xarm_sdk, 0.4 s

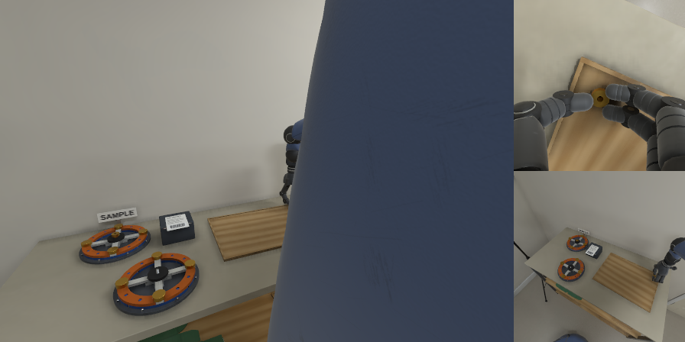R 873 -489 17, -1 0 -100, -99 -16 1, 13, tips 0 -19 158, 15 17 161, -15 15 160. Base. Camera 64 229 491, 82 -51 -26, -53 -85 -1
arm.set_servo_cartesian([873.5, -489.0, 17.0, 179.5, -0.2, -80.7])
arm.set_gripper_position(73)
arm.move_thumb(0.0, -19.5, 158.3)
arm.move_index(15.2, 17.0, 160.7)
arm.move_middle(-15.2, 15.1, 159.9)
base.move(0.0, 0.0, 0.0)

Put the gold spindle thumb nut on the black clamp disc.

arm.set_servo_cartesian([870.9, -476.6, 59.5, 179.6, -0.1, -76.1])
arm.set_gripper_position(0)
arm.move_thumb(0.0, -14.3, 155.7)
arm.move_index(15.2, 11.3, 158.5)
arm.move_middle(-15.2, 11.9, 158.4)
